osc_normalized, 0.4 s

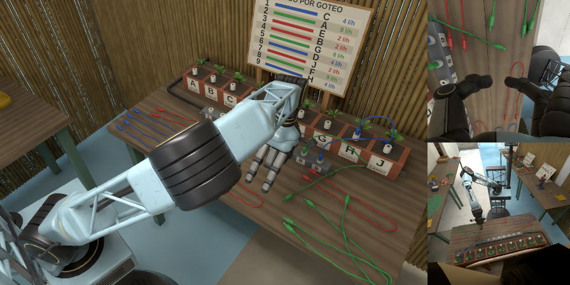R 685 -182 129, -9 -6 -99, -99 -13 10, 22, tips 0 -24 158, 30 125 157, 0 21 160, -30 124 157. Base. Camera 120 -594 953, 42 56 -72, 76 -65 -6

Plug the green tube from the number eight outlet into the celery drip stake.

[0.007, -0.138, -0.042, -0.089, -0.008, 0.567, 0.71, 0.000, 0.000, 0.000, 0.000, 0.000, 0.000, 0.000, 0.000, 0.000, 0.000, 0.000, 0.000, 0.000, 0.000, 0.000]
